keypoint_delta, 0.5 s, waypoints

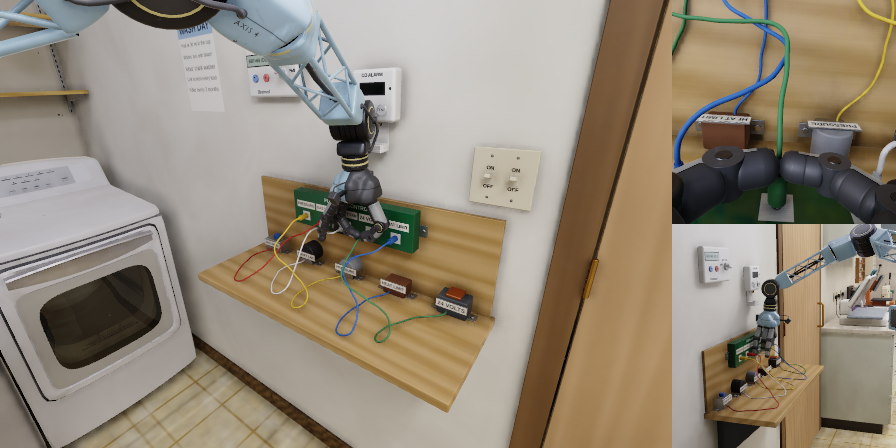R 44 350 760, 4 100 6, -80 0 60, 0, tips 0 -15 159, 30 95 176, 0 7 161, -30 95 176. Camera 504, -1 38 93, 100 4 0

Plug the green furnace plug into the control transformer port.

R502497503502501497495500503t500509495i500499500m500486491r500499500
